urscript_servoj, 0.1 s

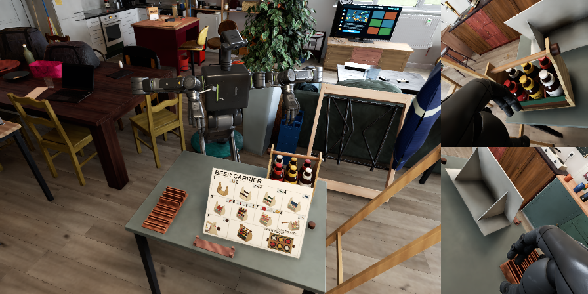R joints 119 62 -95 124 79 -82 63, 428 -230 313, 0 0 -100, 100 0 0, 32, tips 15 23 125, 24 70 126, 6 70 125, -10 40 66, -22 40 60. L joints 116 62 -91 124 78 -83 62, 429 231 312, 0 0 -100, -100 1 0, 37, tips 15 -21 125, 24 -73 125, 6 -72 125, -10 -40 66, -21 -39 59. Torso joints 315. Base. Camera 1521 -372 993, -79 18 -59, 21 98 1
servoj([2.0748, 1.0820, -1.6515, 2.1624, 1.3736, -1.4229, 1.0983]) # right
rq_move(170) # right
set_thumb([0.015, 0.023, 0.125]) # right
set_index([0.024, 0.070, 0.126]) # right
set_middle([0.006, 0.070, 0.125]) # right
set_ring([-0.010, 0.040, 0.066]) # right
set_little([-0.022, 0.040, 0.060]) # right
servoj([2.0174, 1.0789, -1.5877, 2.1568, 1.3601, -1.4490, 1.0854]) # left
rq_move(156) # left
set_thumb([0.015, -0.021, 0.125]) # left
set_index([0.024, -0.073, 0.125]) # left
set_middle([0.006, -0.072, 0.125]) # left
set_ring([-0.010, -0.040, 0.066]) # left
set_little([-0.021, -0.039, 0.059]) # left
set_torso([0.315])
set_base([0.000, 0.000, 0.0000])

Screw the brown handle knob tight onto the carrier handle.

rq_move(155) # left
set_ring([-0.010, -0.040, 0.065]) # left
set_little([-0.021, -0.039, 0.058]) # left
set_base([0.038, 0.050, -0.0330])
